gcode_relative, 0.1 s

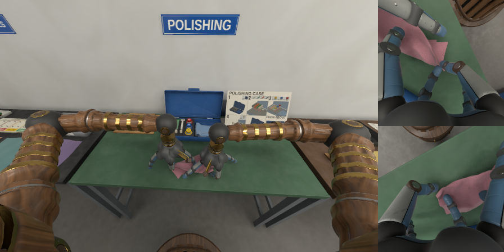R 478 -100 868, 1 0 -100, 94 34 1, 25, tips 0 -23 178, 146 0 158, 0 22 178, -145 0 158. L 479 104 905, 0 0 -100, -99 -15 0, 0, tips 0 9 180, 116 0 177, 0 -9 178, -116 0 177. Base. Camera 120 3 1498, 75 3 -66, 4 -100 0

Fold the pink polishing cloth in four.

T1 G91 G1 X-0.5 Y-0.7 Z0.3 A0.0 B0.0 C0.0 S22.4
T1 M100 (thumb) 0.0 3.3 -0.1
T1 M100 (middle) -0.1 -2.4 0.0
T2 G91 G1 X0.0 Y0.0 Z0.0 A0.0 B0.0 C0.0 S0.5
